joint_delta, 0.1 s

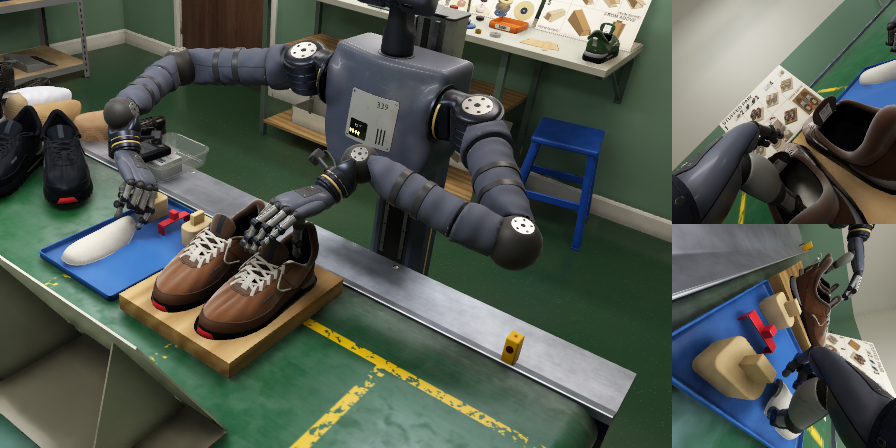R joints 66 68 -70 98 109 -51 -83, 560 -287 842, 48 1 -88, -2 100 0, 31, tips 15 15 124, 15 78 125, 6 44 74, -10 40 66, -22 39 59. L joints 70 44 -74 132 22 -78 66, 525 80 924, 44 -6 -90, -85 29 -43, 96, tips 16 12 123, 21 -106 124, 4 -106 125, -13 -107 122, -28 -104 102. Torso joints 579. Base. Camera 1322 759 1608, -71 -49 -51, -61 79 9

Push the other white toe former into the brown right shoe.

R494492499490497506493496t500503500i500495500m500499499r500500500l501499499 L472503486487453525504500t500499500i500500500r500500500l500500500 B500500500
